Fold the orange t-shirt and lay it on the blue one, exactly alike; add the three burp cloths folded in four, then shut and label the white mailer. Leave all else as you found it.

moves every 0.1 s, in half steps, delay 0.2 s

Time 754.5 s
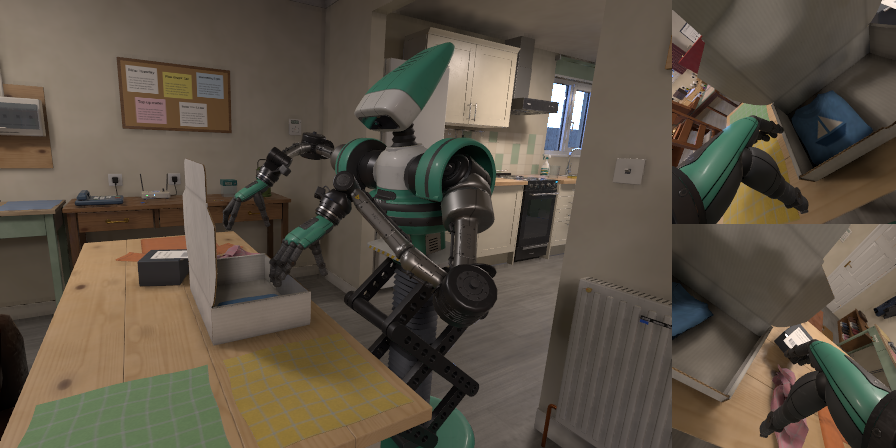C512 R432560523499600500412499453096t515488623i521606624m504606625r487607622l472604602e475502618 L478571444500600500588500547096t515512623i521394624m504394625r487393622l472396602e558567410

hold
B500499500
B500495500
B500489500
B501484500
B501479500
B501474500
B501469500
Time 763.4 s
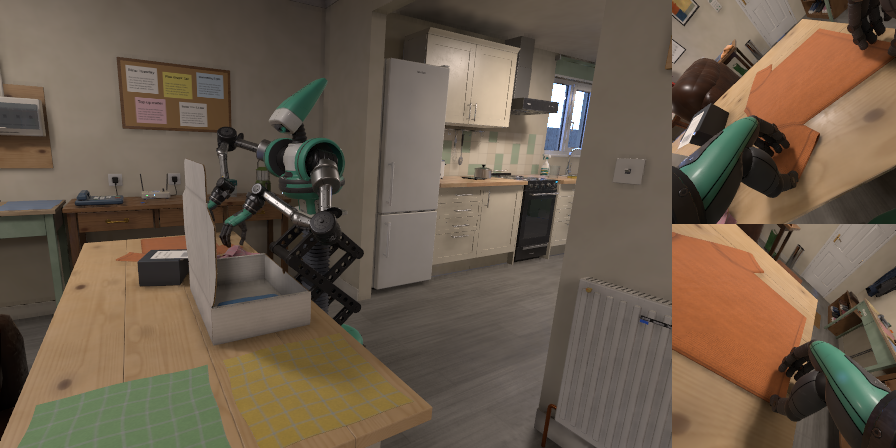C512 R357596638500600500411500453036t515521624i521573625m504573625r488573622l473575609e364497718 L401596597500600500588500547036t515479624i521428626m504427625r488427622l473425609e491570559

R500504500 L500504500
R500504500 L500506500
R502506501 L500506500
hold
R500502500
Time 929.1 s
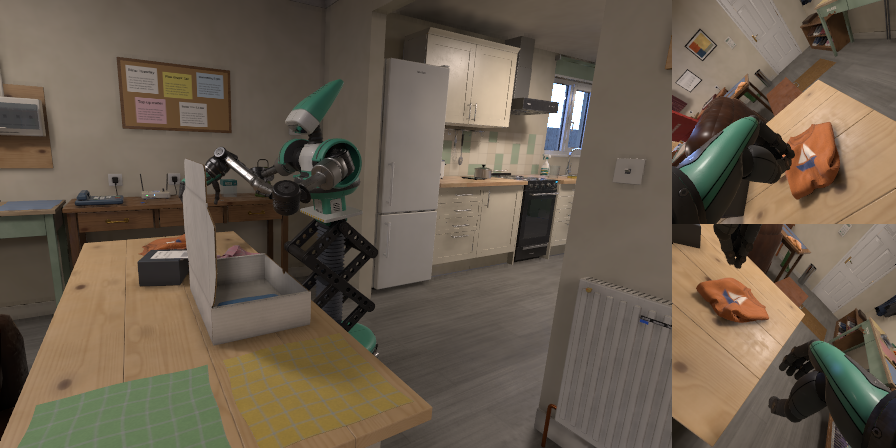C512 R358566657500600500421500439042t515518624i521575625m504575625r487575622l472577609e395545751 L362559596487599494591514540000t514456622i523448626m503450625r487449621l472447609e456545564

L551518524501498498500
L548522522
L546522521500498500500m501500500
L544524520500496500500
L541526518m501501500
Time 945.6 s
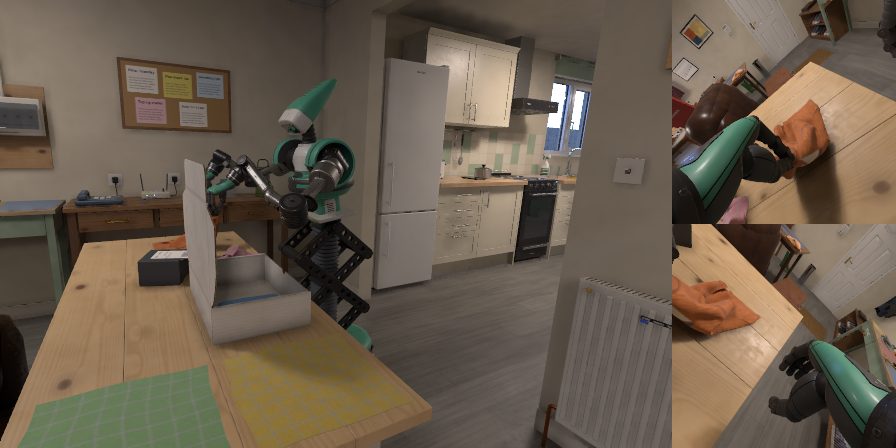C512 R352566654500600500420500439042t515518624i521575625m504575625r487575622l472577609e388545748 L383568602491600496590509543000t515459624i521453624m509448627r487453622l473451609e463555557

L533536515500496500500
L531536514
L529534513498498499500
L528534512e520506498
L525534513
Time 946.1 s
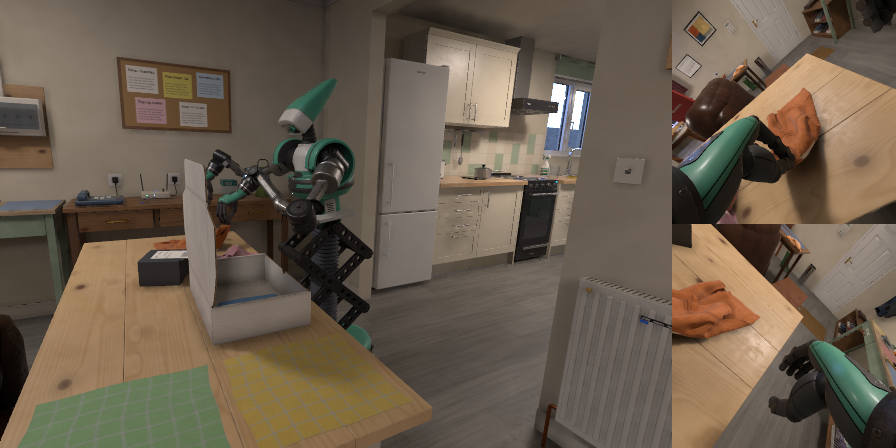C512 R352566654500600500421500439042t515518624i521575625m504575625r487575622l472577609e388545748 L392577606491599496588510545000t515459624i521453624m509448627r487453622l473451609e470560557

L523532512
L522530511
L520530510
L515528509
L514526508
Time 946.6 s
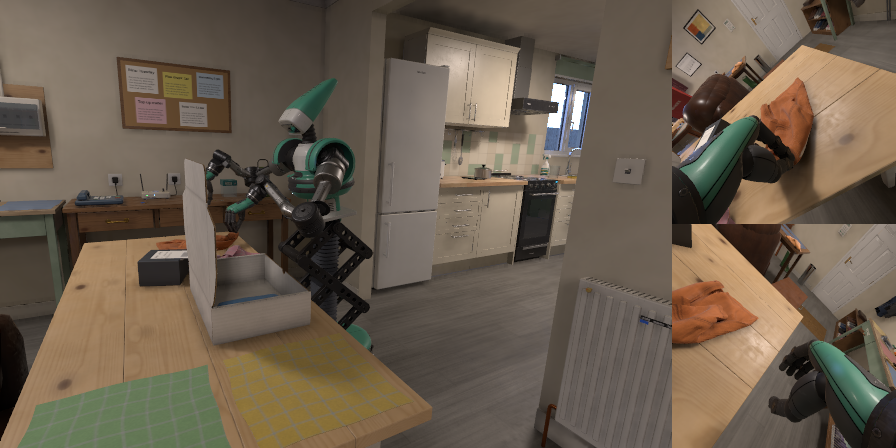C512 R352566654500600500420500439042t515518624i521575625m504575625r487575622l472577609e388545748 L399586609491599495588510546000t515459624i521453624m509448627r487453622l473451609e476563557

L513522506
L510514503502500501500
hold
hold
hold
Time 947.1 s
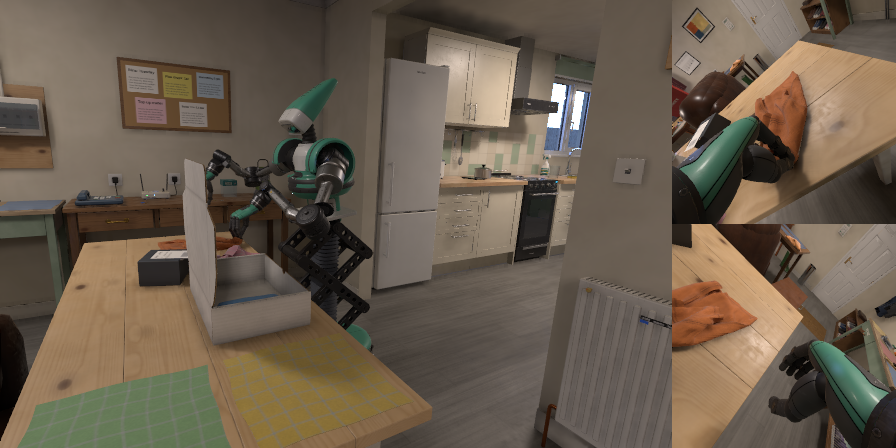C512 R352566654500600500421500439042t515518624i521575625m504575625r487575622l472577609e388545748 L402592610490599495588511546000t515459624i521453624m509448627r487453622l473451609e480565557

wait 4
R501504482500494500500t500496500i500504500m500504500r500504500l500504500
R502508462500490500500t500495500i500505500m500505500r500505500l500505500
R503510448500486500500r500505500
R505510442500484500500
R505512438500482500500l500501500
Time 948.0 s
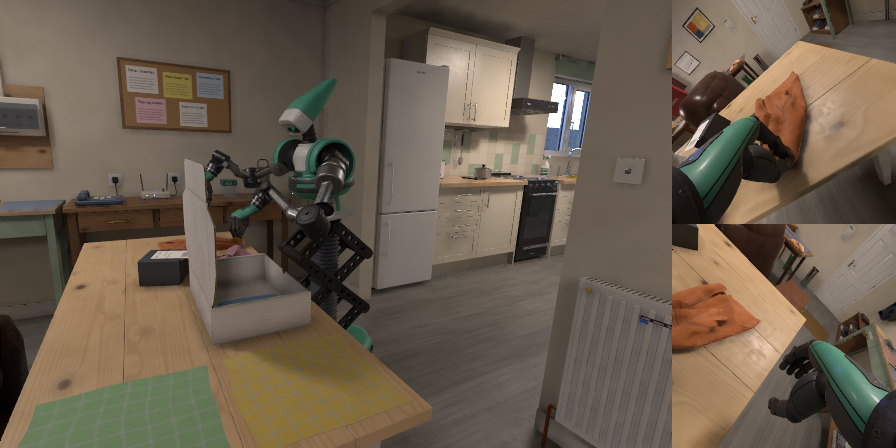C512 R352567650500600500423500436047t515516624i521578625m504578625r487578622l472581609e387547744 L402592610490599496588511546000t515459624i521453624m509448627r487453622l473451609e480565557

R504512435499482502500
R505514430499480502500
R507514427499478502500
R507514427500480500500
R504514428498480499500
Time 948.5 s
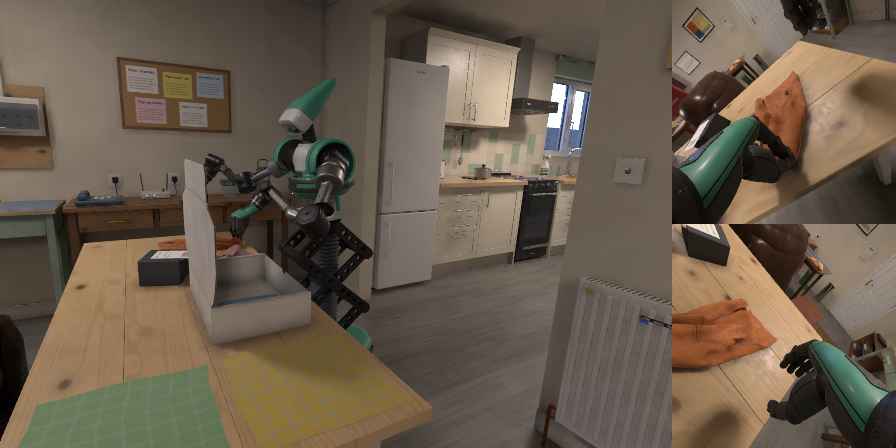C512 R353570632500600500435500424052t515514624i521580625m504580625r487581622l472583609e383552729 L402592610490599496588510546000t515459624i521453624m509448627r487453622l473451609e480565557

R504514428497480501500
R505514433499480502500
R505512438499482502500
R505510442499484502500
R503510448498486499500
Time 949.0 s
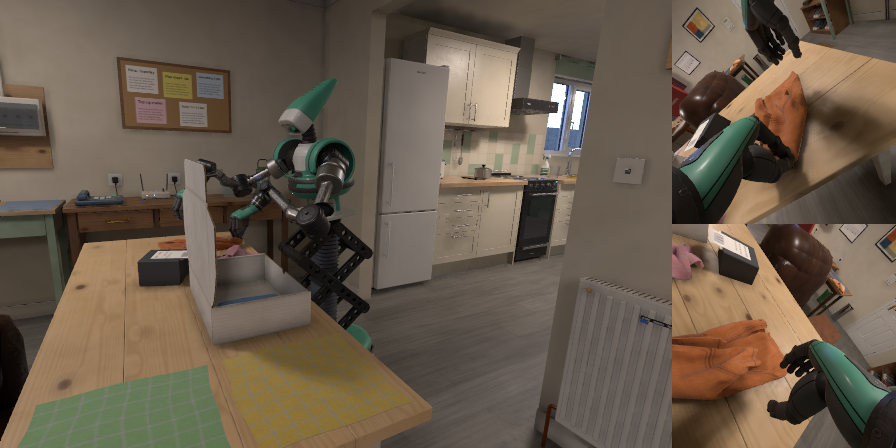C512 R354575612500600501451501413052t515513624i521580625m504580625r487581622l472583609e380554712 L402592610491599496588510546000t515459624i521453624m509448627r487453622l473451609e480565557

R503508457498488499500
R503504476
R501500494499498502500
hold
hold
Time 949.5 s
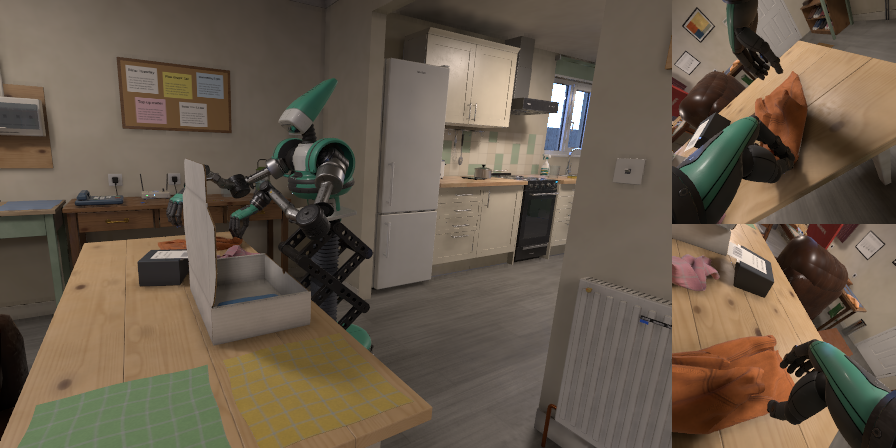C512 R354577600500600500462500408052t515513624i521580625m504580625r487581622l472583609e381553702 L402592610491599496588510546000t515459624i521453624m509448627r487453622l473451609e480565557

hold
R502502492500492500500t500503500i500497500m500498500r500497500l500497500
R507504485500484500500t500505500i500495500m500496500r500495500l500495500
R508508479500480500500t500505500i500495500m500496500r500495500l500495500
R509512477500478500500t500505500i500495500m500496500r500495500l500495500
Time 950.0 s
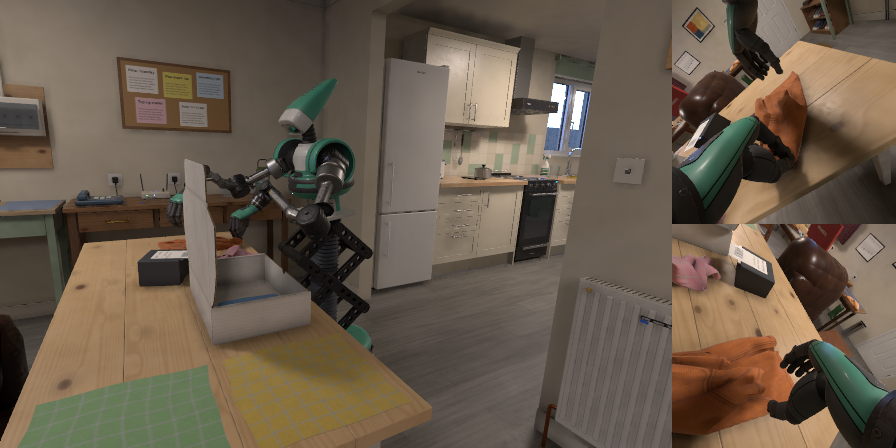C512 R355577599500600500464500407051t515514624i521580625m504580625r487581622l472582609e381553701 L402592610490599496588510546000t515459624i521453624m509448627r487453622l473451609e480565557

R510518480500474500500t500504500i500496500m500496500r500496500l500496500
R509520482498472499500t500504499m500499500
R508524484498472499500t501515497i500492499m500496500
R507528485500472500500t500502500i500498500m500500501
R506530487500472500500t500510499i500494499m500496500
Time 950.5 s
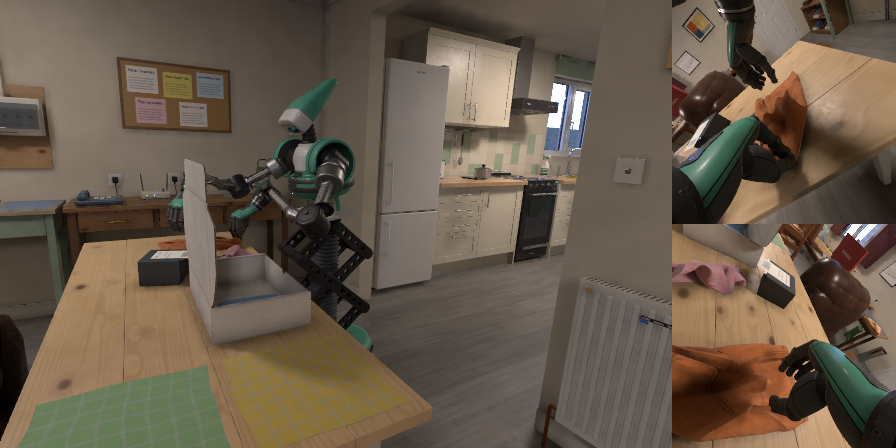C512 R357581594500600500486500401037t515521624i521573625m504574625r487573622l472575609e381553696 L402592610491599496588510546000t515459624i521453624m509448627r487453622l473451609e480565557

R503530490500474500500t499493501i500504500m500500501e501498487
R503530495500482500500m500499500e502500492
R501532498500490500500m500501500
R501532498500494500500
R503530499 L502500501
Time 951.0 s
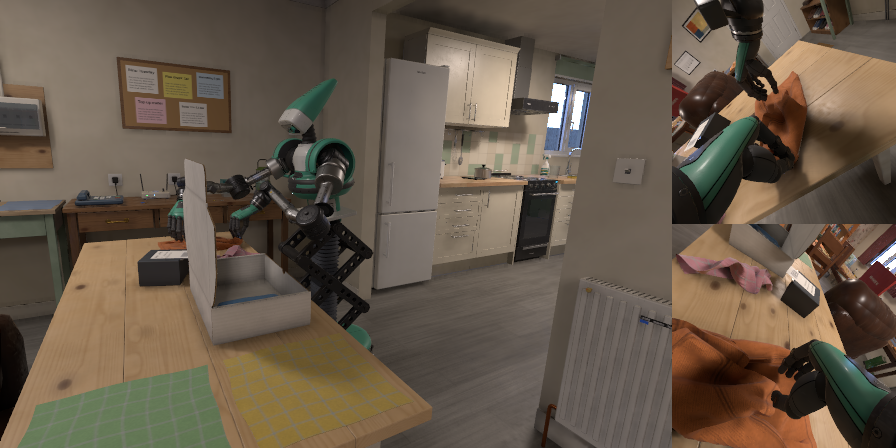C512 R358590591500600500510500400031t515525624i521571625m504572626r487573622l472575609e382553692 L402592610491599496588510546000t515459624i521453624m509448627r487453622l473451609e480565557

R501518498
R500506500
hold
hold
hold
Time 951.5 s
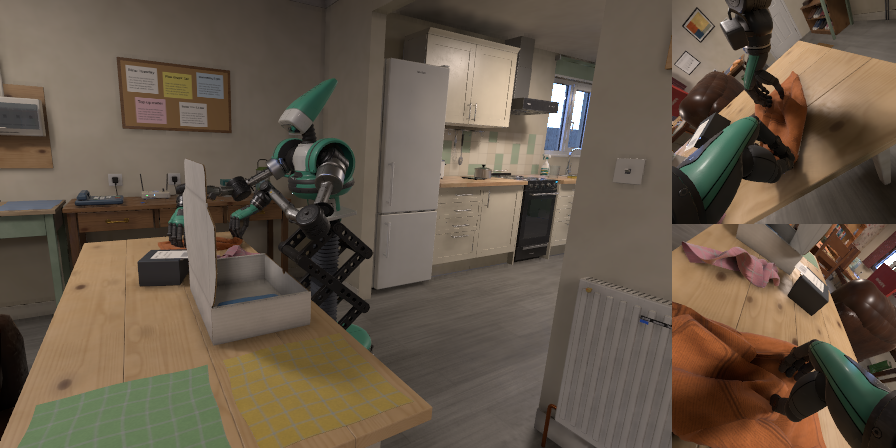C512 R358596590500600500512500401035t515522624i521572625m504572625r487573622l472575609e384555691 L402592610490599496588510546000t515459624i521453624m509448627r487453622l473451609e480565557

hold
R501500503t500502501i500499501m500497500r500497500l500497500
Rt500504501i500496501m500495500r500495500l500495500
R501498505i500496500m500495500r500495500l500495500
R501498505t500506500i500493500m500495500r500494500l500495500
R500500504t500506500i500493500m500495500r500494500l500495500
R500500504t500506500m500495500r500494500l500495500
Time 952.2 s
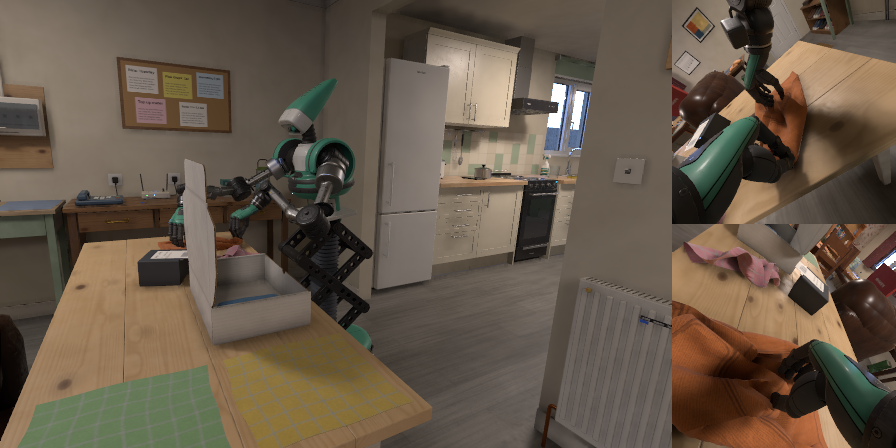C512 R358596591500600500512500401028t515525625i521569626m504567625r487568622l472570609e384555692 L402592610490599496588510546000t515459624i521453624m509448627r487453622l473451609e480565557

R500498504t500505500i500493500m500495500r500494500l500495500
R500498504t500506500i500493500m500495500r500494500l500495500
R501500505t500506500i500493500m500495500r500494500l500495500
Rt500506500i500493500m500495500r500494500l500495500
Rt500506500i500493500m500495500r500494500l500495500
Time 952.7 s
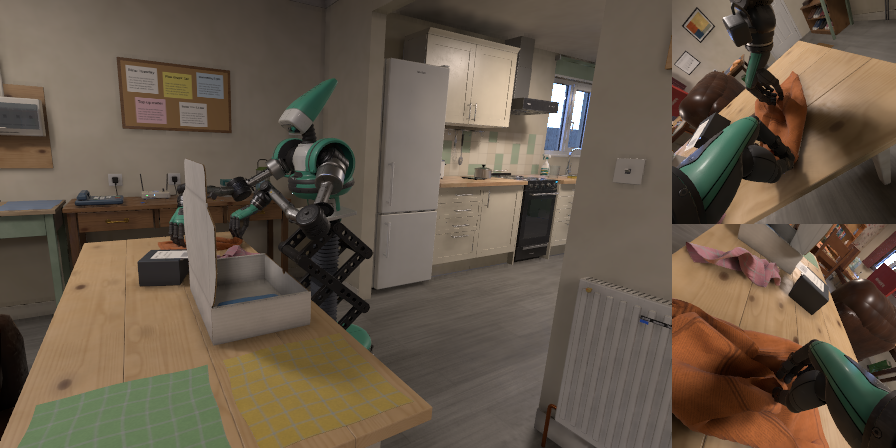C512 R358596592500600500512500401011t515534625i521559626m504560626r487559622l473562609e383555693 L402592610490599496588510546000t515459624i521453624m509448627r487453622l473451609e480565557

Rt500506500i500493499m500495500r500494500l500495500
R500498500500498500500t500507500i500493498m500494500r500494500l500495500
Rt500508499m500494499r500494500l500495500
Rt500504498m500493499l500495500
Rt501512496i499493498m500496498l500495500
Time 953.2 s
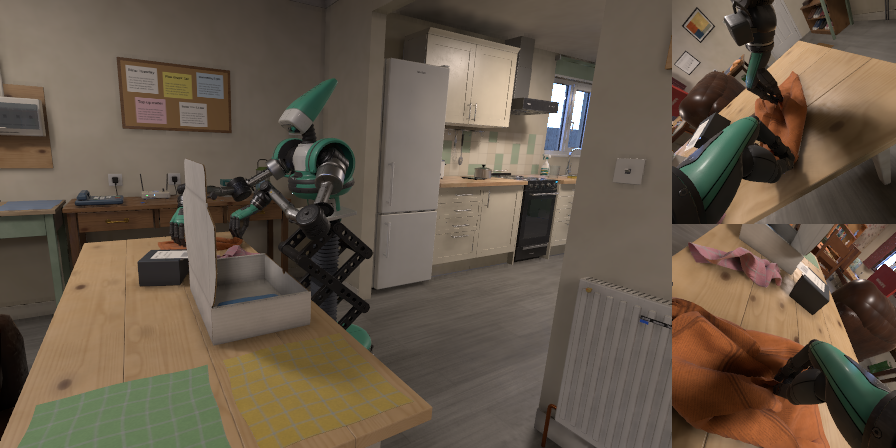C512 R358596593500600500513500401000t515538626i521552626m504554626r487550622l472555609e383555693 L402592610490599496588510546000t515459624i521453624m509448627r487453622l473451609e480565557

Rt502527490i498486495m501493496
Rt504540481i497480491m501491494
Rt505543477i497477489m501489494
Rt505543477m501488493
hold
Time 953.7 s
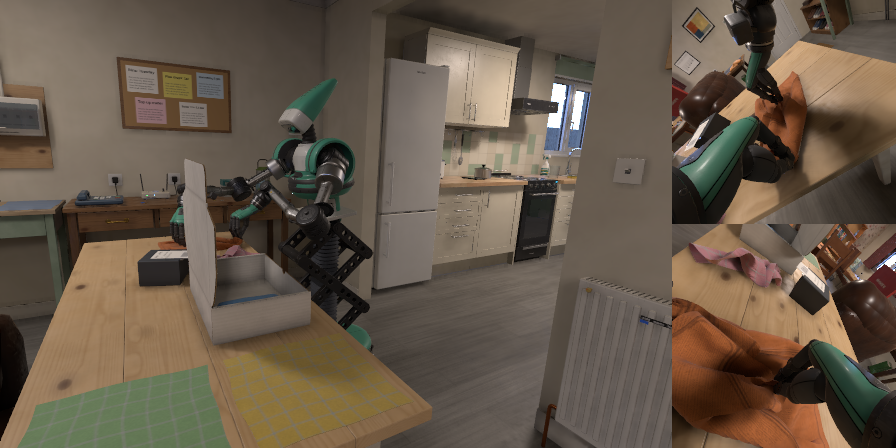C512 R358596593500600500513500401000t515539626i522552626m504552626r487547622l472549609e383555693 L402592610490599496588510546000t515459624i521453624m509448627r487453622l473451609e480565557

hold
hold
R498484508500506500500
R496468514498510499500
R493458519498512499500
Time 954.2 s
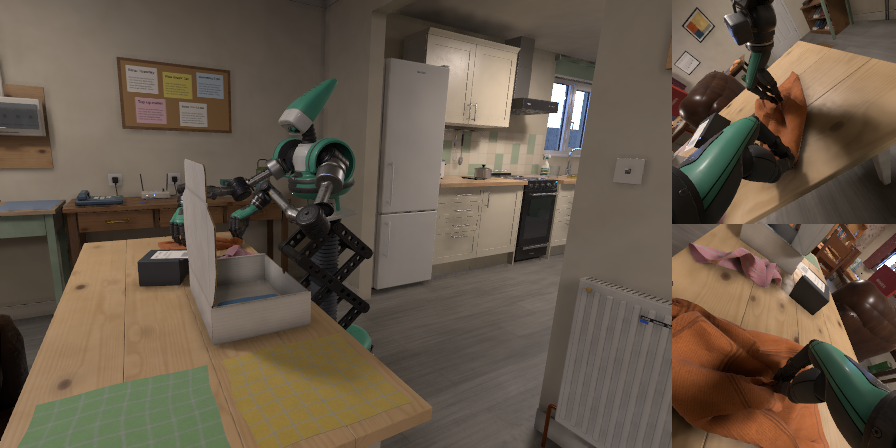C512 R358595593500600500513500401000t515540626i522552626m507552626r487547622l472549609e383555693 L402592610490599496588510546000t515459624i521453624m509448627r487453622l473451609e480565557

R493458524500514500500
R491462530500516500500
R488468535500518500500
R487470544500520500500
R488472551500522500500
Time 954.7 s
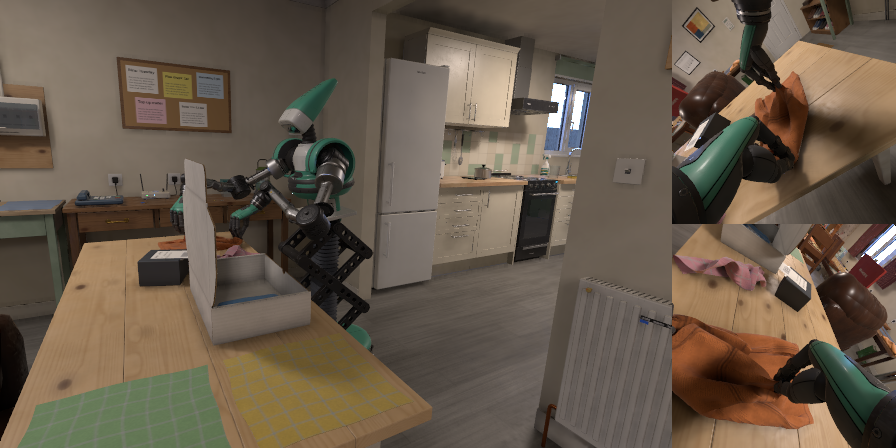C512 R356585599500600499499499400000t515541626i522552626m507552626r487547622l472549609e381554700 L402592610490599496588510546000t515459624i521453624m509448627r487453622l473451609e480565557

R487478560500524500500
R487482564501524498500
R491490565501524498500
R494498564502524501500
R501508564502526501500e510496565
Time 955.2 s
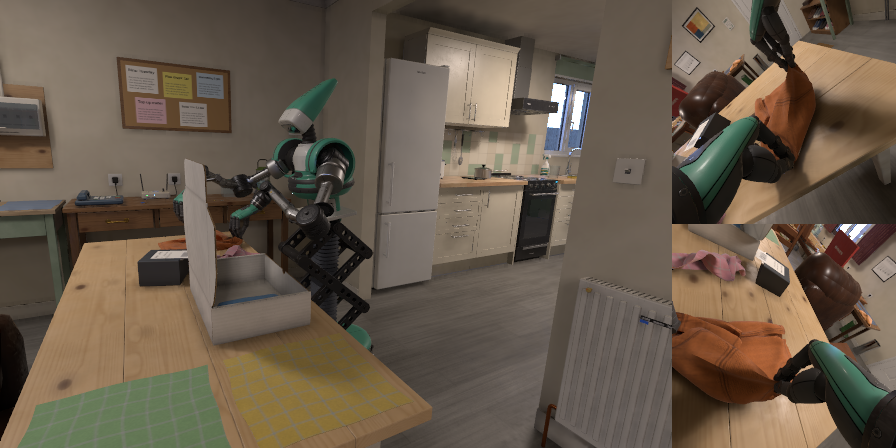C512 R353579615500600499477499403000t516541625i522553626m507552626r487547622l472549609e381554715 L402592610490599496588510546000t515459624i521453624m509448627r487453622l473451609e480565557

R504514563500526500500
R508520561501526498500
R510522557501524498500
R510522553500520500500
R511524547500516500500
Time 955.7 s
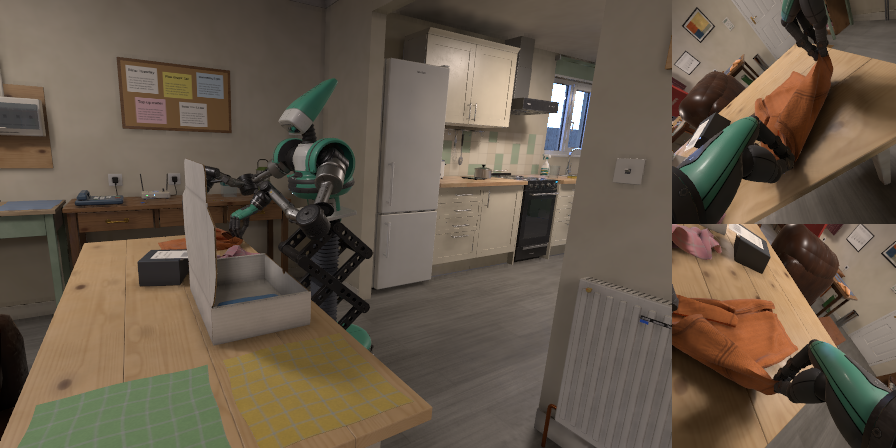C512 R354582632500600499454499411000t516541625i522553626m507552626r487547622l472549609e385554732 L402592610490599496588510546000t515459624i521453624m509448627r487453622l473451609e480565557

R513528541501514498500
R513528536501514498500
R514526532502512501500t505540478
R512524526502510501500
R507516516
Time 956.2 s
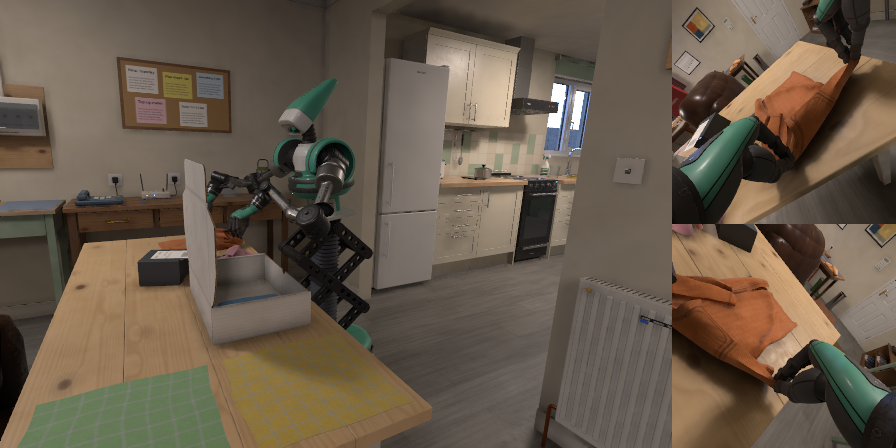C512 R357589644500600499441499419000t516541625i522553626m507552626r487547622l472549609e391553745 L402592610490599496588510546000t515459624i521453624m509448627r487453622l473451609e480565557

hold
hold
hold
hold
hold
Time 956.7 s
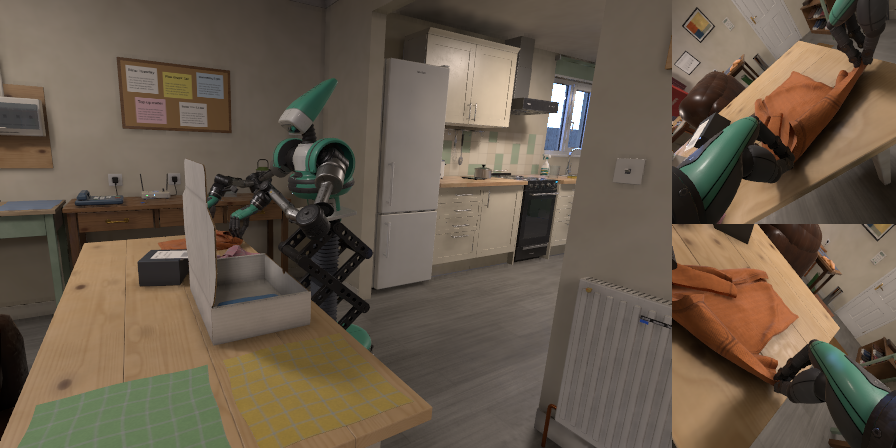C512 R359592646500600500439500421000t516541625i522553626m507552626r487547622l472549609e393553749 L402592610490599496588510546000t515459624i521453624m509448627r487453622l473451609e480565557

L500498500t505463480
Lt504470485i498512494m496511494r500496501l499497501
L500498500t501492495i500494501m496497498r499486502l498489502
L500496500t500515500i501477502m497483498r499478501l499477501
Lt502524501i500476500m500484499r500479499l500481500
Lt501525502i500479499m500485499r501486499
L500498500t500513501i499490499m500491500r501493499l501492499
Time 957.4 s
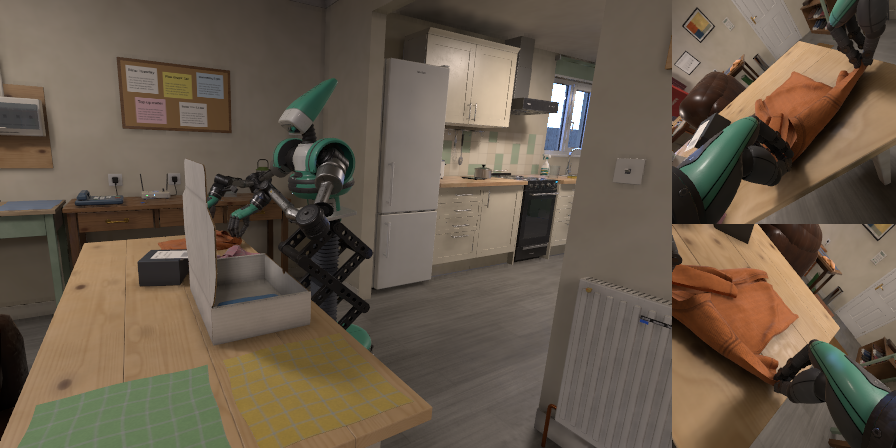C512 R359592646500600500439500421000t516541625i522553626m507552626r487547622l472549609e393553748 L402591610490599496588510546007t515462623i522441626m504439625r486437623l471436611e479565557

Lt500503500i499497500
hold
Li500501500r500499500
hold
L500494500500502500500
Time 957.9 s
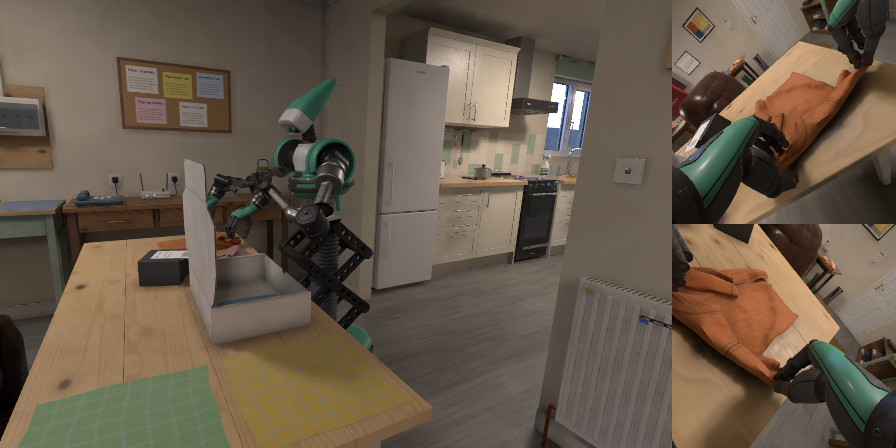C512 R359592646500600500439500421000t516541625i522553626m507552626r487547622l472549609e393553748 L402591610491599496588510546038t515480624i521427625m504427625r487427622l472424609e479565557

L501474498499510497500
L501460498500516496500
L499460497500520496500
L499468497502522497500e502474478
L498478496502524497500e509472477
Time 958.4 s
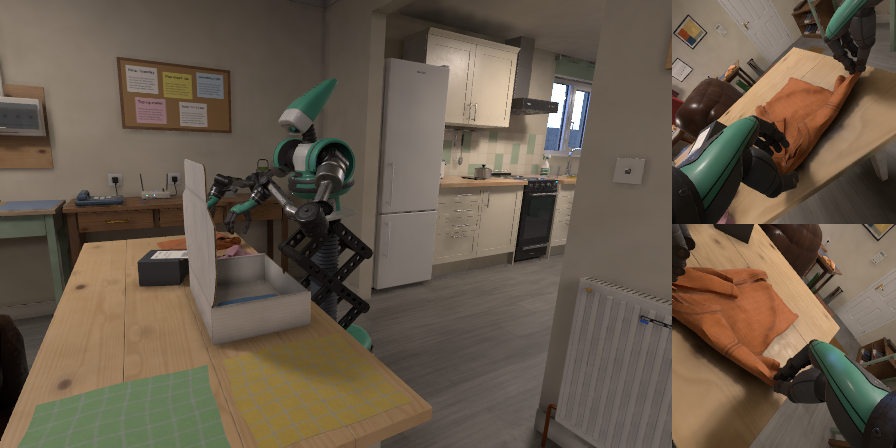C512 R359592646500600500439500421000t516541625i522553626m507552626r487547622l472549609e393553748 L402585610492600496592508538038t515480624i521427625m504427625r487426622l472424609e479563556

L495486497500526496500
L491488495499528497500
L491490492501530498500
L487490490501532498500
L486492489499532497500
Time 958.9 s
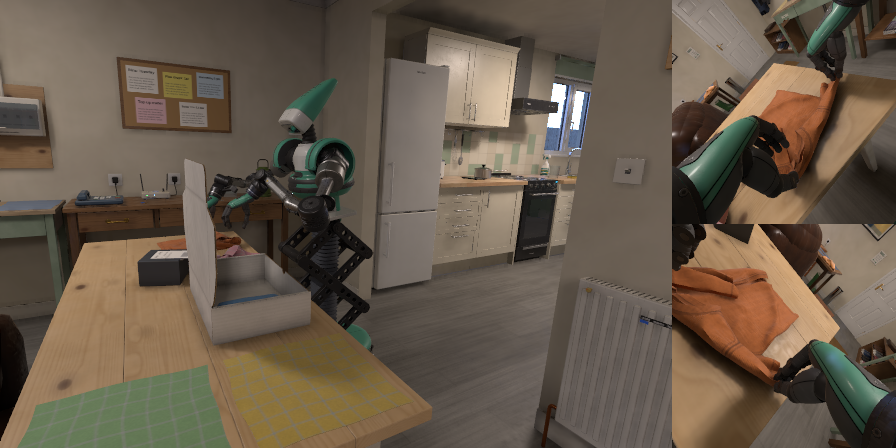C512 R359592646500600500439500421000t516541625i522553626m507552626r487547622l472549609e393553748 L400580609495600498599505514038t515480624i521427625m504427625r487426622l472424609e481556551

L483494490499532497500
L481494489501532498500
L479492488502534497500
L479494488502536497500
L479496488501536498500
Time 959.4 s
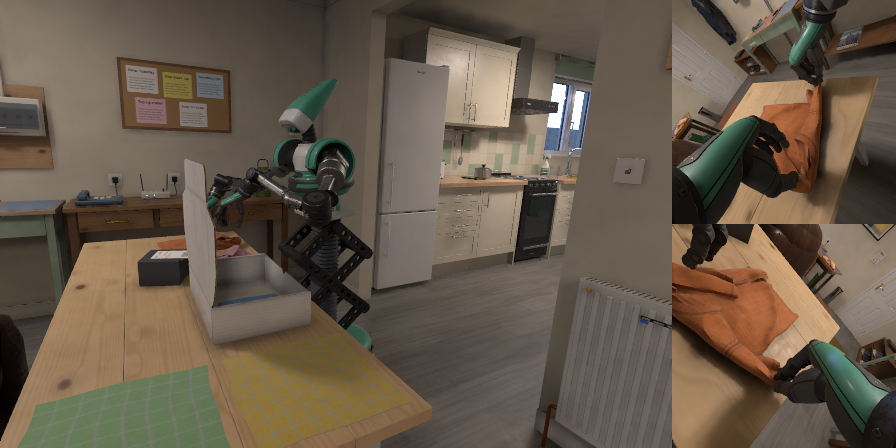C512 R359592646500600500439500421000t516541625i522553626m507552626r487547622l472549609e393553748 L396579606497600499599503483038t515480624i521427625m504427625r487426622l472424609e483551547

L479498488499534497500
L478498489499536497500
L480500490500536500500
L482500491502536501500
L483502490500536500500
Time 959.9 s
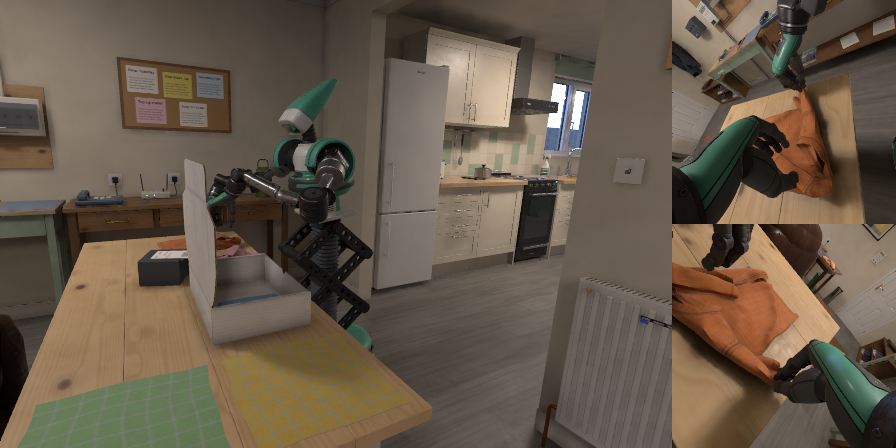C512 R359592646500600500439500421000t516541625i522553626m507552626r487547622l472549609e393553748 L390578603500600500587500451038t515480624i521427625m504427625r487426622l472424609e480548546

L483504490500534500500
L482504491500534500500
L482506491500532500500
L485506491500532500500
L485506491499530502500
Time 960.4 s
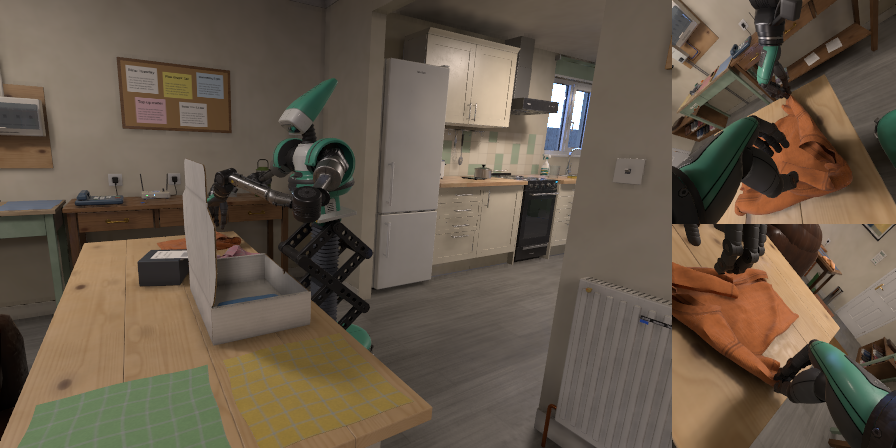C512 R359592646500600500439500421000t516541625i522553626m507552626r487547622l472549609e393553748 L385579601500600500567500425038t515480624i521427625m504427625r487426622l472424609e475548548

L484508492499530502500
L485510493500528500500e471496508
L485508493500526500500
L486506492500524500500
L488508493500522500500
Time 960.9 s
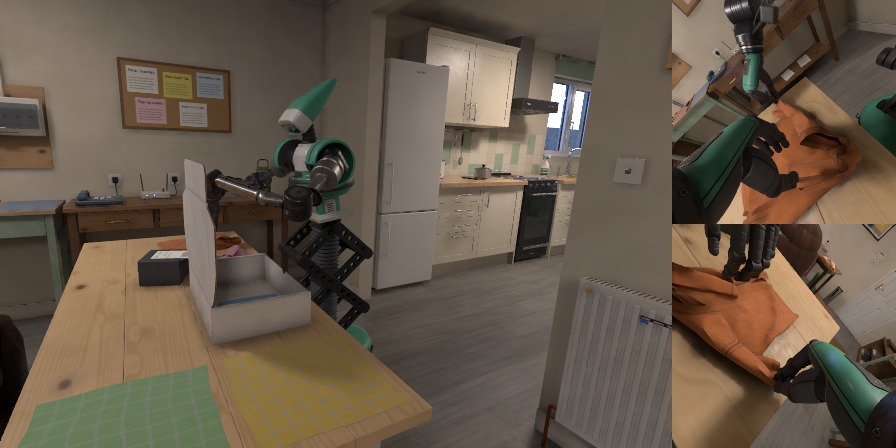C512 R359592646500600500439500421000t516541625i522553626m507552626r487547622l472549609e393553748 L381581599500600500543500410038t515480624i521427625m504427625r487426622l472424609e467548550

L489508495500522500500
L490508497500518500500
hold
hold
hold
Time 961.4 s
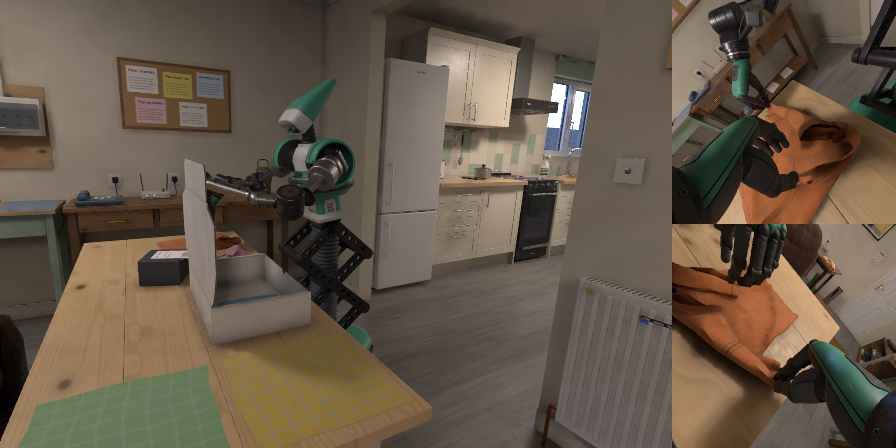C512 R359592646500600500439500421000t516541625i522553626m507552626r487547622l472549609e393553748 L378583597500600501525501403038t515480624i521427625m504427625r487426622l472424609e461548554

L500508500500502500500
L498520499
L497528501500502500500
L497530501499502502500
L499532502499502502500
L500530500500504500500
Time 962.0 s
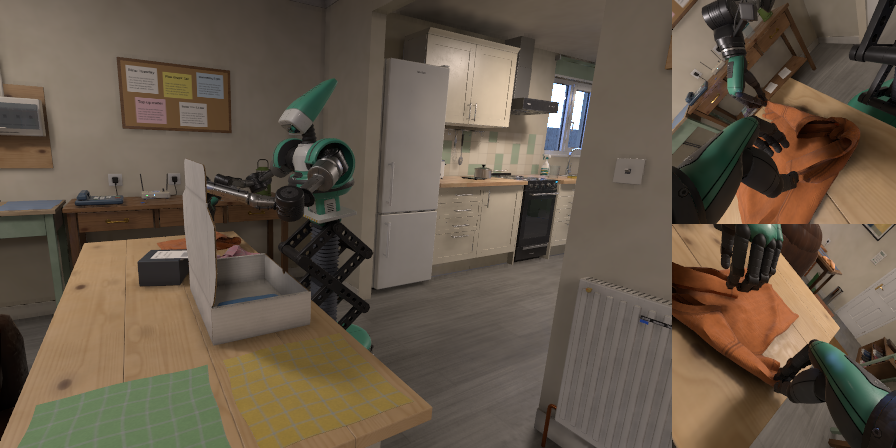C512 R359592646500600500439500421000t516541625i522553626m507552626r487547622l472549609e393553748 L377587597500600500524500403038t515480624i521427625m504427625r487426622l472424609e460549555

L500528500
L499524502498502499500
hold
L500502500
hold
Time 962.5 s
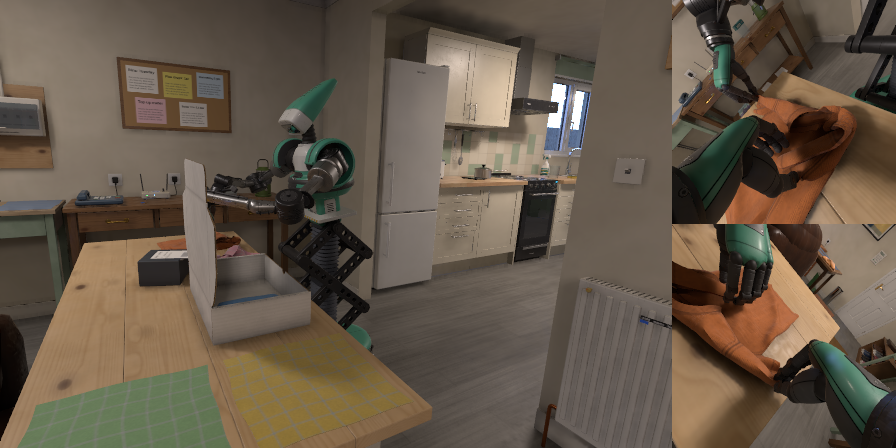C512 R359592646500600500439500421000t516541625i522553626m507552626r487547622l472549609e393553748 L377595597500600500522500402038t515480624i521427625m504427625r487426622l472424609e460552556

hold
Lt500497500i500502500m500502500r500503500l500502500
L501498498t500495500i500504500m500505500r500505500l500505500
L501496498i500504500r500505500
Lt500496500i500504500m500505500r500505500l500505500
L500498500t500496500i500504500m500505500r500505500l500505500
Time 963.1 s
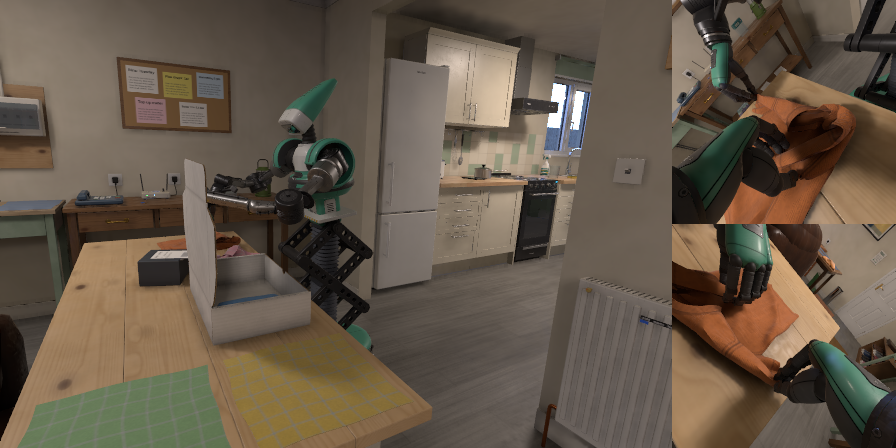C512 R359592646500600500439500421000t516541625i522553626m507552626r487547622l472549609e393553748 L377595597500600499522499402032t515477624i521430625m504430625r487430622l472427609e460552556

Lt500496500i500504500r500505500l500505500
Lt500496500i500504500m500505500r500505500l500505500
Lt500496500i500504500m500505500r500505500l500506500
Lt500496500i500504500m500505500r500505500l500506500
Lt500496500i500504500m500505500r500506500l500506500
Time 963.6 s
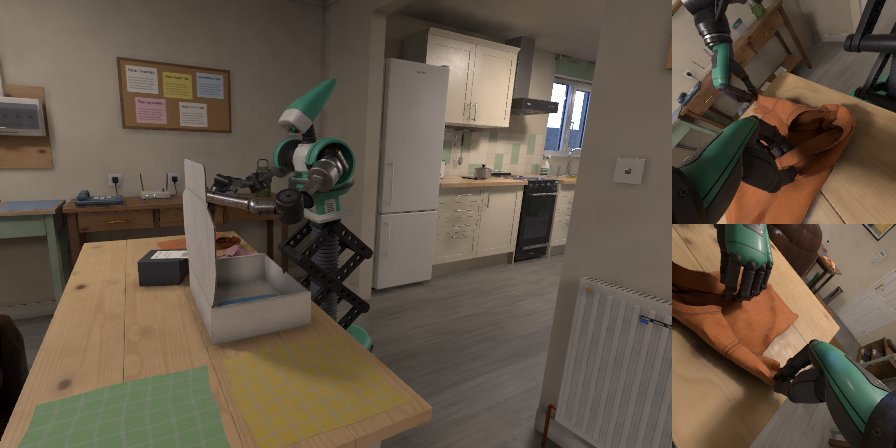C512 R359592646500600500439500421000t516541625i522553626m507552626r487547622l472549609e393553748 L377595597500600499522499402020t515471624i521436625m504436625r487437622l472435609e460552556

Lt500495500i500504500m500505500r500506500l500506500
Lt500495500i500504500m500505500r500506500l501506500
Lt500495500i500505500m500505500r500506500l501506500
Lt500495500i500505500m500505500r500506500l500506500
Lt500495500i500505500m500505500r500506500l500506500
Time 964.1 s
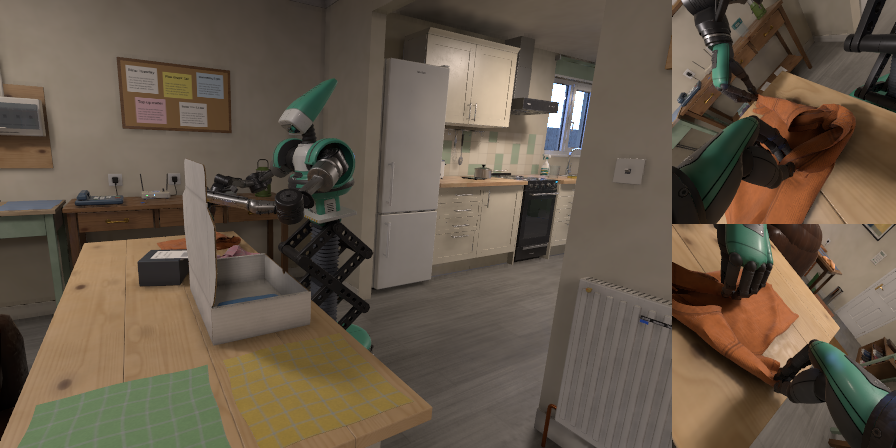C512 R359592646500600500439500421000t516541625i522553626m507552626r487547622l472549609e393553748 L377595597500600499522499402007t515465624i521441625m504444625r487446622l472444609e460552556

Lt500495500i500505500m500505500
Lt500494500i500506500m500506500
Lt500492499i500507499
Lt500495499i500507498
Lt501480493i499511496m500507496
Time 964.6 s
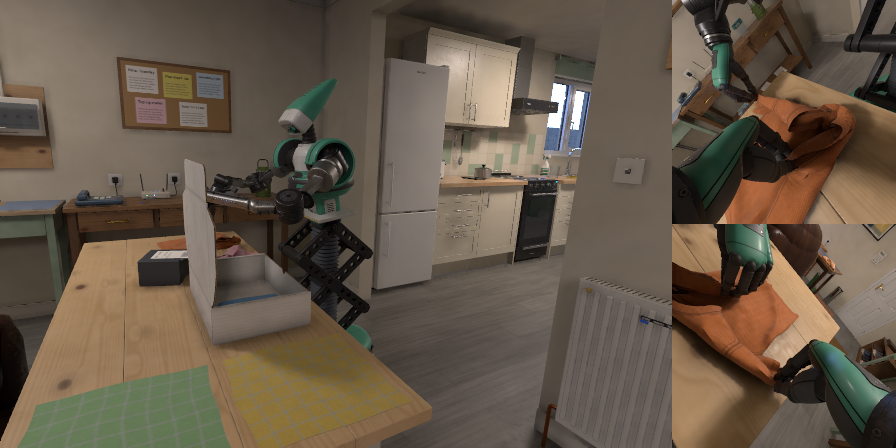C512 R359592646500600500439500421000t516541625i522553626m507552626r487547622l472549609e393553748 L377595597500600499522499402000t515463626i521446626m504449627r487453622l472451610e460552556

Lt503466485i498518492m501511494
Lt505456477i497523489m501513492
hold
hold
hold
hold
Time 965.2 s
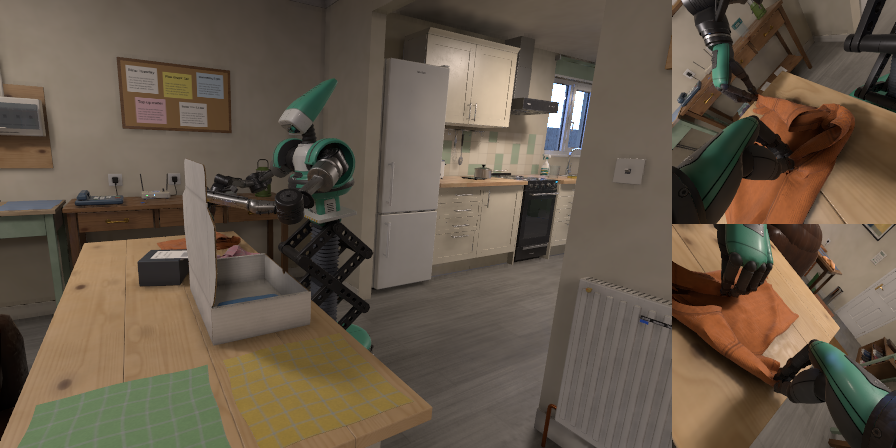C512 R359592646500600500439500421000t516541625i522553626m507552626r487547622l472549609e393553748 L377595597500600499522499402000t516460626i521447626m506449627r487453622l472451610e460552556

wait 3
L500498500
L501494498
L501488498
L501484498t504459477
L501484498
L501484498
L501484498
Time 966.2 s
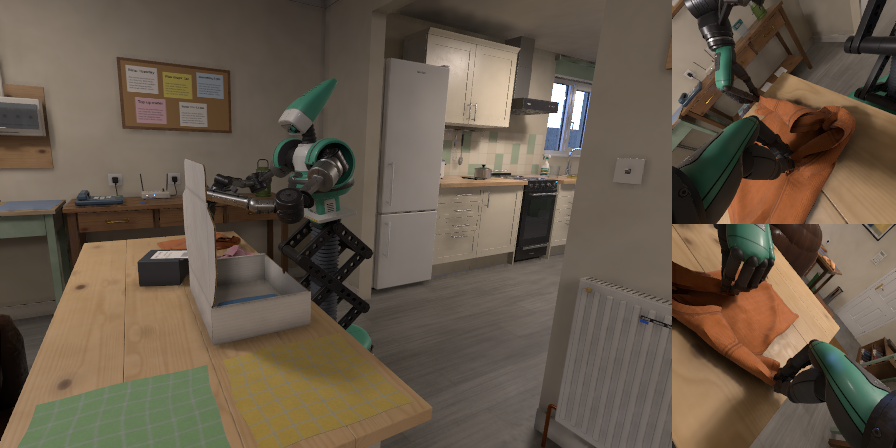C512 R359592646500600500439500421000t516541625i522553626m507552626r487547622l472549609e393553748 L377593597500600499521499402000t516460626i521447626m507449627r487453622l472451610e460551556

L501484498
L501486498
L501490498
hold
hold
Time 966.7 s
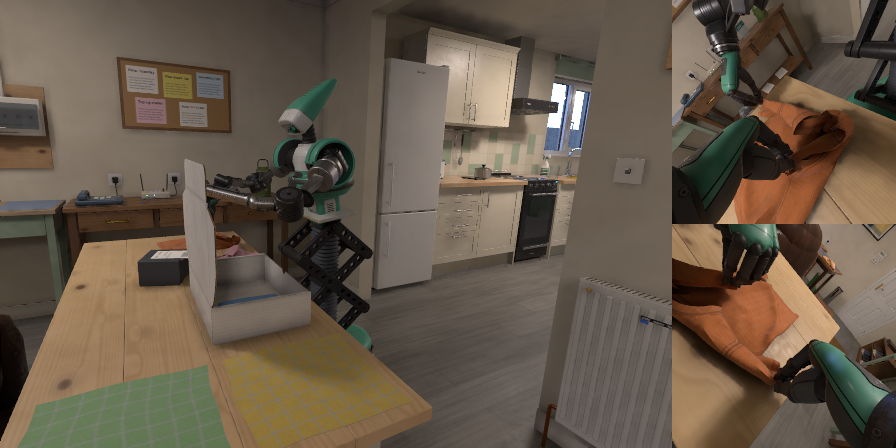C512 R359592646500600500439500421000t516541625i522553626m507552626r487547622l472549609e393553748 L377589596500600499522499402000t516460626i521447626m507449627r487453622l472451610e460550555

hold
R499496502500502500500 L505492496500492500500
R497492501500504500500 L509484489500486500500
R498490499500504500500 L510480483502482501500e526488481
R498490499500504500500 L510480483502480501500
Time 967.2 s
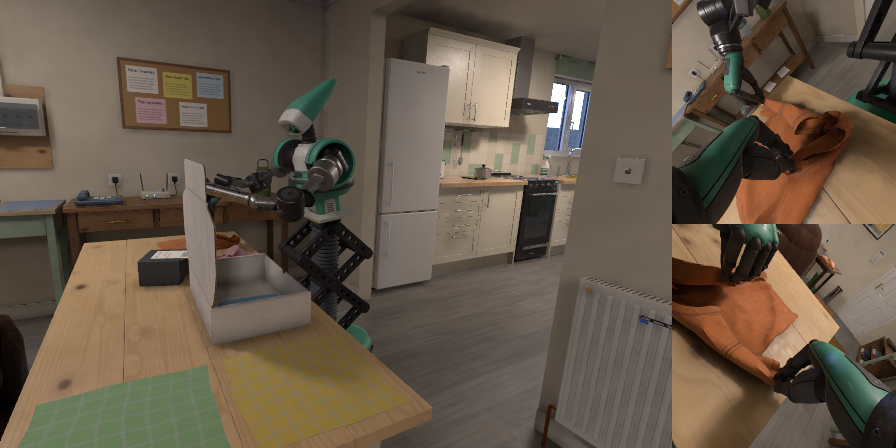C512 R358592647500600500438500421000t516541625i522553626m507552626r487547622l472549609e393553748 L378587595500600499525499403000t516460626i521447626m507449627r487453622l472451610e461549555

R497488498500504500500 L511478481500478500500
R496488500500504500500 L511478481500478500500
R496488500500504500500 L510476480500476500500
R498486499500506500500 L511478478500476500500
R498484499500506500500 L513480478500474500500
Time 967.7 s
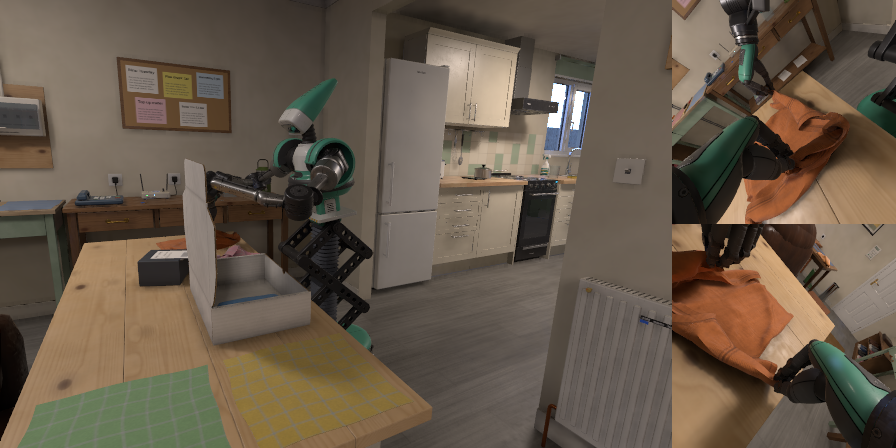C512 R357589646500600500435500424000t516541625i522553626m507552626r487547622l472549609e392553748 L381581590499600500544500410000t516460626i521447626m507449627r487453622l472451610e468547550

R497484498500504500500 L513480478501472498500
R494484499499504502500 L513482478502472501500
R494482499498506503500 L512484477502472504500
R496480500496506502500 L512484477502470504500
R497480498496506502500 L513484475502470504500
